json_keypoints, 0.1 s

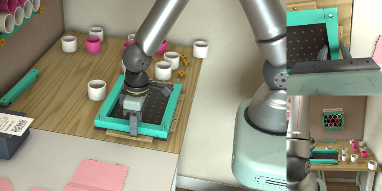R 421 120 28, 0 0 -100, 0 100 0, 39. Camera 203 1015 747, 18 -81 -55, -97 -23 3
{"arm": {"points": [421.2, 119.5, 148.2, 421.3, 90.0, 28.2, 421.1, 149.0, 28.2]}}

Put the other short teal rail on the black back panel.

{"arm": {"points": [421.3, 119.5, 153.2, 421.3, 90.0, 33.3, 421.1, 149.0, 33.2]}}
